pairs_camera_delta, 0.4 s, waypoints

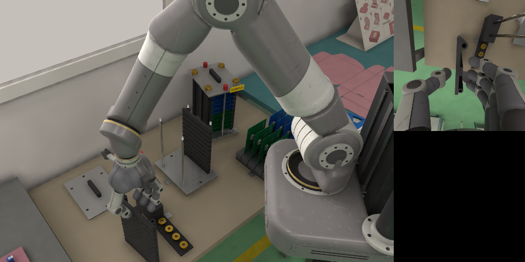R -165 200 1021, -1 75 66, 68 -48 56, 34, tips 0 -30 176, 30 27 178, 0 27 178, -30 28 178. Base. Camera 1826, 1 -75 -66

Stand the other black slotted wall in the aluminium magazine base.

position x=-1 y=+44 z=+39 rotation rx=+0.2 ry=-0.3 rz=+0.3 grip=+1 thumb thumb_x=+0 thumb_y=+0 thumb_z=+0 index index_x=+0 index_y=+0 index_z=+0 middle middle_x=+0 middle_y=+0 middle_z=+0 ring ring_x=+0 ring_y=-1 ring_z=+0 | base forward=+0 left=+0 turn_left=+0.0
